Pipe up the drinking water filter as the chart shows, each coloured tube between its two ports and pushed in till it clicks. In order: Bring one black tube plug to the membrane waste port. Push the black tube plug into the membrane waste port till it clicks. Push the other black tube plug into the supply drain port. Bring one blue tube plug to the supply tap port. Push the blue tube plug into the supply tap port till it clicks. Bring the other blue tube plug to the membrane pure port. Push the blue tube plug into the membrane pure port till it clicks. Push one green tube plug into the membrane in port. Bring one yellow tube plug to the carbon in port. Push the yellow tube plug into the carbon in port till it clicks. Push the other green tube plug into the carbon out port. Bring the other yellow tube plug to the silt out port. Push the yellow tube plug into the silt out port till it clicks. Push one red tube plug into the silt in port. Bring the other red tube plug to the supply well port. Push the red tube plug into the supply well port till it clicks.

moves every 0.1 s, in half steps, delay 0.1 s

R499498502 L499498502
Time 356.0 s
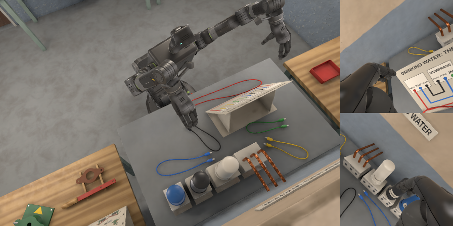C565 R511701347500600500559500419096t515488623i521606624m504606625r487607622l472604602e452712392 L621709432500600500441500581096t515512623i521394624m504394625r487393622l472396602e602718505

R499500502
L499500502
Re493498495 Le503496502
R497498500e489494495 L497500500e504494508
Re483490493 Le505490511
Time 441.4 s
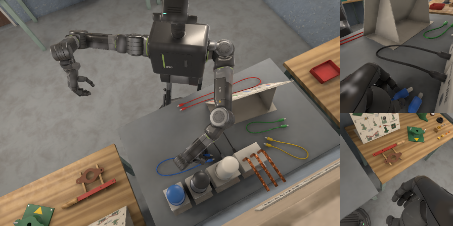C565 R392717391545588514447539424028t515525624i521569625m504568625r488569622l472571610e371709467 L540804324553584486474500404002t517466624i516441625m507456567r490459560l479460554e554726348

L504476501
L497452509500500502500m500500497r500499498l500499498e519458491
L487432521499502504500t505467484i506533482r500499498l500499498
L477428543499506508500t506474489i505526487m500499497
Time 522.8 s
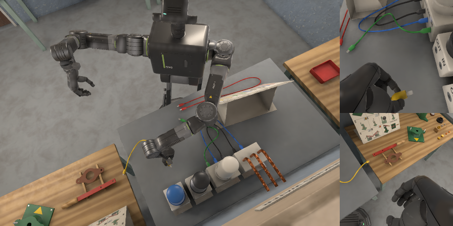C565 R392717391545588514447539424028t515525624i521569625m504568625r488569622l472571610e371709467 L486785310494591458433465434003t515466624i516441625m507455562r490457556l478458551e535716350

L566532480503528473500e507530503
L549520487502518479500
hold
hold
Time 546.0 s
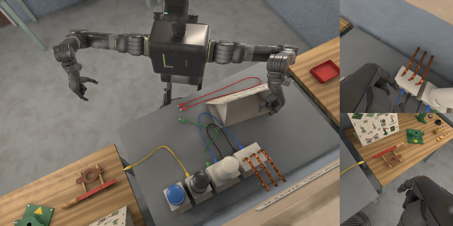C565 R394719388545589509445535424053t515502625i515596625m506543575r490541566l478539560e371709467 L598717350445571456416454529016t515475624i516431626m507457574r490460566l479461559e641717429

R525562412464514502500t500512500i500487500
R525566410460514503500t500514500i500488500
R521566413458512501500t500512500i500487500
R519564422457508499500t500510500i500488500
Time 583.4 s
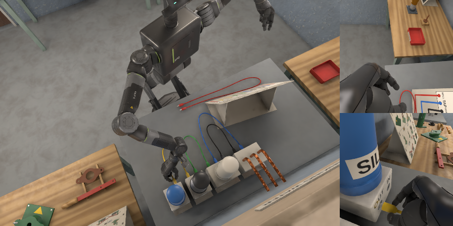C565 R491797290525586456410504458005t515531625i516559626m507544574r490540566l479539560e443709338 L626717475501571430426454452016t515475624i516431626m507457574r490460566l479461559e591717558

Rt506542477i507462476m500500497r500500497l501500497
R505496494i505461476m500500497r500500497l501500497
R507498493m500500497r500500497
R509498490m500500497r500500497l500500498
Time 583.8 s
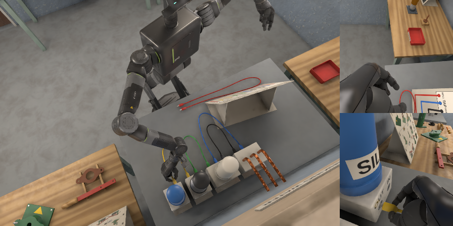C565 R491797290525586456409504458002t514535624i516559625m507544571r490540563l479539556e443709338 L626717475501571430426454452016t515475624i516431626m507457574r490460566l479461559e591717558

R513498485m500500497r500500497l500500498
R515498484
R513498482t509538479m500500497r500501497l500501498
R515498481
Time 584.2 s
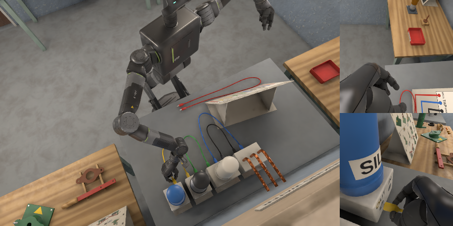C565 R492796289524587456409504458001t512536623i516560625m507544567r491540559l479539553e444709338 L626716476501571430426454452016t515475624i516431626m507457574r490460566l479461559e591717558

R517498481i509459475m500500497
R519498479t509538479i509460476m500501498r499501499l500501499
R518498484
R515498486
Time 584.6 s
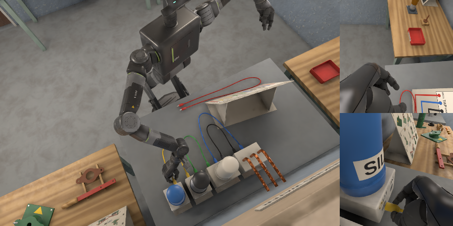C565 R493796288524587456409504458001t510537623i515561625m507544564r490541557l479540552e445709338 L626717476501571430426454452016t515475624i516431626m507457574r490460566l479461559e591717558

R515498489i509459475m500500499r500501499l500501499
R514500488
R509502487
R502500491
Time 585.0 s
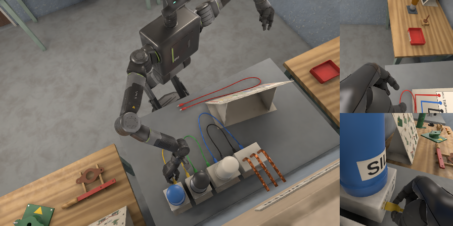C565 R493796288523587456409504459001t510537622i515562625m507545563r490542556l478542551e446710338 L626717476501571430426454452016t515475624i516431626m507457574r490460566l479461559e591717558

R497500497
R494500500
R492500503
hold
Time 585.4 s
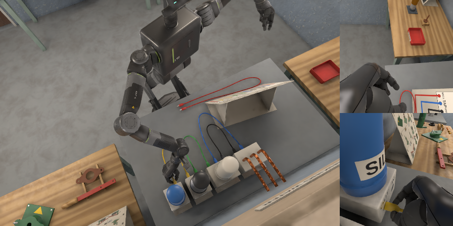C565 R493796288524587456409504458001t511537623i516561625m507545562r490542556l478542551e445709338 L627717476501571430426454452016t515475624i516431626m507457574r490460566l479461559e591717558

hold
hold
Rt504521492i504477491
Rt499500500i500499500
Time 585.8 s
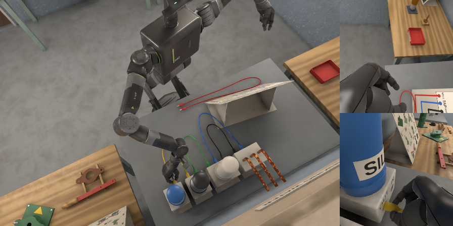C565 R492796288525586456410504458001t512536623i516561625m507545562r490542556l478542551e444709338 L627717475501571430426454452016t515475624i516431626m507457574r490460566l479461559e590717558

Rt500499500i499501500
R499498499t499500499i497502499
Rt500500499i499502499
Rt500499499i499503500
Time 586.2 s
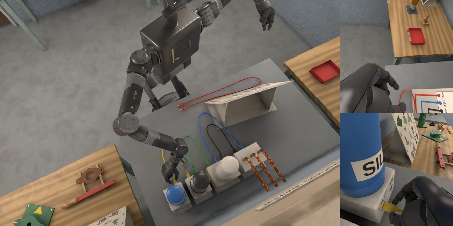C565 R492796288525586456410504458006t512533624i517563625m507545562r490542556l478542551e443709338 L627717475501571430426454452016t515475624i516431626m507457574r490460566l479461559e591717558

Rt501492500i499507500m500499504r500500503l500499503
Rt502491501i499505501m500499506r500499504
Rt502494501i499502500m499500506r500498507l501498506
Rt501498501i499500500m499500506l500499504
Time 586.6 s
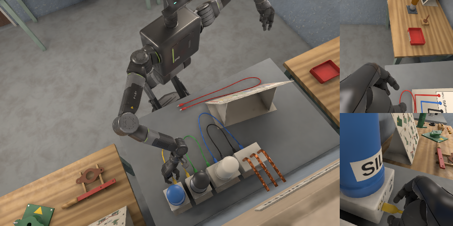C565 R492796289525586456409504458016t514525624i516569625m507544567r490541559l478541553e443709338 L626717475501571430426454452016t515475624i516431626m507457574r490460566l479461559e591717558

R499488501t501501500m500500505r500500504l500500503
R497468503m500499504r500500502l500500502
R496446513501502501500m500500502r500500502
R500432527504506501500m500500502r500500502e478466504
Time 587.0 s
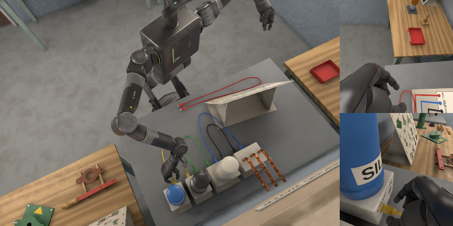C565 R491793289525586456409504458016t515525624i515569625m506543573r490540564l478540558e442708339 L627717475501571430426454452016t515475624i516431626m507457574r490460566l479461559e591717558

R507428546511512502500l501500501e487464502
R520430567520520502500r500500501e508466500
R531438585526526502500e522470496 Le497496503
R539450594527526503500l500499501
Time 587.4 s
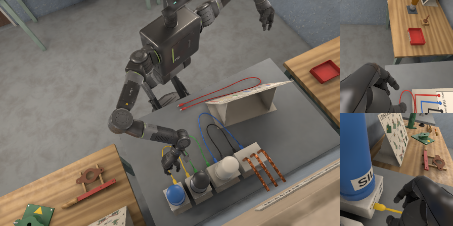C565 R493779299520590462406507467015t515525624i515569625m507543574r490540566l479540559e439702339 L626716475501571430426454452016t515475624i516431626m507457574r490460566l479461559e590717558

R541462601524526503500
R541470607521524503500
R539480608519524503500
R539486608516524503500e563492495
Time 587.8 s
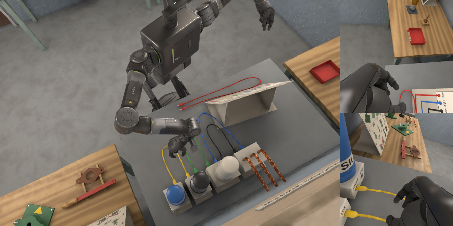C565 R501772319513595473402509484015t515525624i515569625m507543574r490540566l479539560e447699338 L627717475501571430426454452016t515475624i516431626m507457574r490460566l479461559e590717558

R541490610514526505500e572480498
R541490610512528505500e579476502
R540492611510530507500e588474507
R537494614509534508500e590480511
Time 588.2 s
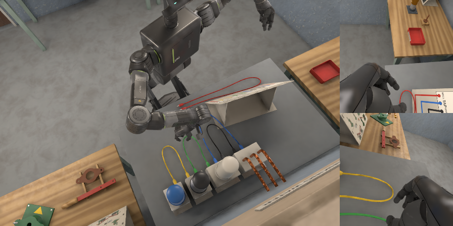C565 R508770341507597479400507502015t515525624i515569625m507543574r490540566l479539560e460696337 L627717475501571430426454452016t515475624i516431626m507457574r490460566l479461559e590717558

R534496612506536508500
R531500612505540507500
R525502609503542506500
R520504607499542504500
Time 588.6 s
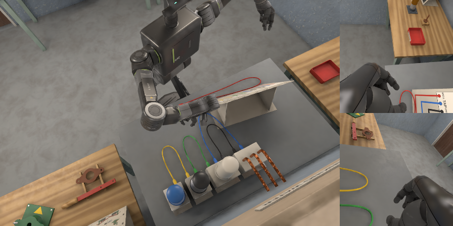C565 R514769362497598481403502526015t515525624i515569625m507543574r490540566l479539560e476694339 L627717476501571430426454452016t515475624i516431626m507457574r490460566l479461559e590717558

R514510604494542503500
R511514601492540503500
R505524599489538503500
R501530595483536504500
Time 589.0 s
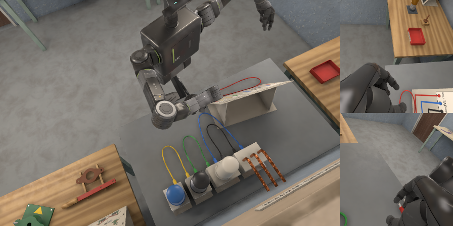C565 R517771382489597478414502551015t515525624i515569625m507543574r490540566l479539560e486697342 L627717476501571430426454452016t515475624i516431626m507457574r490460566l479461559e590716558

R496540591479534505500
R492546587476532505500
R490554583474530508500
R488558578471526511500
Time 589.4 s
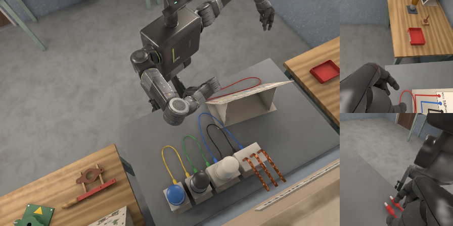C565 R516779399479592467427508568015t515525624i515569625m507543574r490540566l479539560e499701348 L627717476501571430426454452016t515475624i516431626m507457574r490460566l479461559e590716558

R488556567475522513500e563560549
R490544550482516511500e537564534
R492528530489510506500e517554520
R495512512e506526508
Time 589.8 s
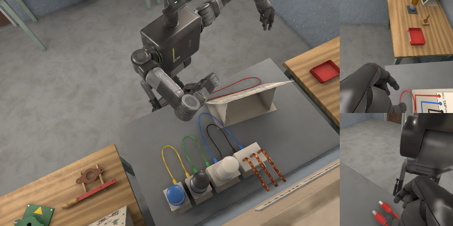C565 R514789411467584457435513575015t515525624i515569625m507543574r490540566l479539560e511712356 L627717476501571430426454452016t515475624i516431626m507457574r490460566l479461559e590716558

Re502512504
hold
hold
hold
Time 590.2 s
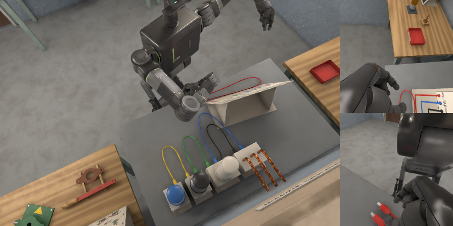C565 R514790412466583456436514576015t515525624i515569625m507543574r490540566l479539560e512715357 L627717476501571430426454452016t515475624i516431626m507457574r490460566l479461559e590716558

hold
hold
R497500497
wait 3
R487518496
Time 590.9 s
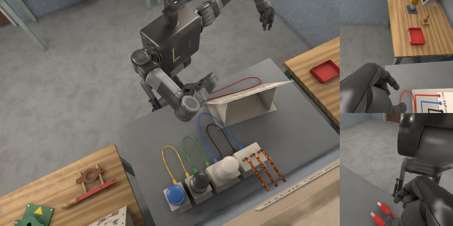C565 R513790412466583456436514576015t515525624i515569625m507543574r490540566l479539560e512715357 L627717476501571430426454452016t515475624i516431626m507457574r490460566l479461559e590716558

R474540493500498500500e487536496
R467554492e475556491
R467552492500496500500e470564492
R475542491e473558497
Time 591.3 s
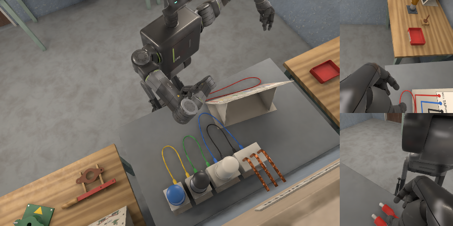C565 R509797411466583456435514575015t515525624i515569625m507543574r490540566l479539560e509721356 L627717476501571430426454452016t515475624i516431626m507457574r490460566l479461559e590716558

R484530494e480540498
R493516499500504500500
R494506503500506500500
R497502503
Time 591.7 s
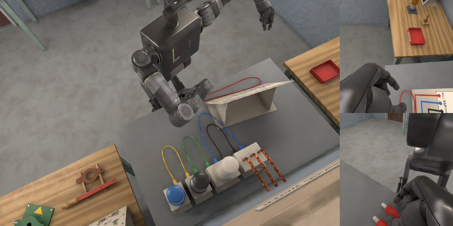C565 R506803410466583455435514575015t515525624i515569625m507543574r490540566l479539560e505730355 L627717476501571430426454452016t515475624i516431626m507457574r490460566l479461559e590716558

R496504502
R497510500
R499512499
R500512497
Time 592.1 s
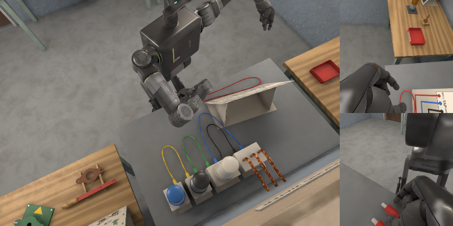C565 R506804411465583456436514576015t515525624i515567625m507543574r490540566l479539560e504730355 L627717476501571430426454452016t515475624i516431626m507457574r490460566l479461559e590716558

Rt500502501i499500501
Rt500504500i499499501
Rt500505500i499499501
Rt500506500i499498501
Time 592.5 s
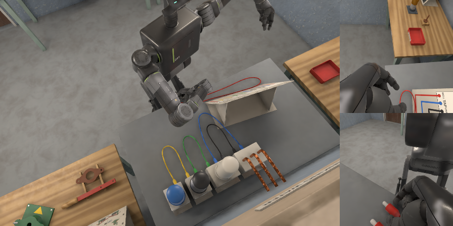C565 R505804411465583456436513576011t515527624i516565625m507543574r490540566l479539560e504731356 L626717476501571430426454452016t515475624i516431626m507457574r490460566l479461559e590716558

Ri499497500
Rt500504500i500496500
Rt499500500i500495500
Rt500507498i500493498
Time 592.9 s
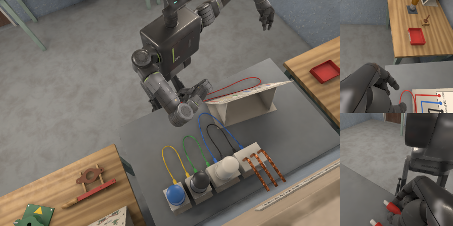C565 R505804412465583457436513576007t515532625i516564626m507543574r490540566l479539560e504731356 L626717476501571430426454452016t515475624i516431626m507457574r490460566l479461559e591716558

Rt502524491i503478491m500500497r500500497l500501498
Rt505538481i506465481l501500497
Rt506542477i507463478m500500497r500500497l501501497
Rt506540478m500500497r500500497l501501497
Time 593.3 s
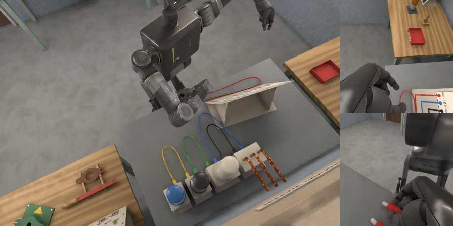C565 R506804411465583456436513576002t515534624i517560624m507544572r490540564l479539557e504731356 L627717476501571430426454452016t515475624i516431626m507457574r490460566l479461559e591716558

Rm500500497r500500497
Rm500500497r500500497l500500498
Rm500500497r500500497l500500498
hold
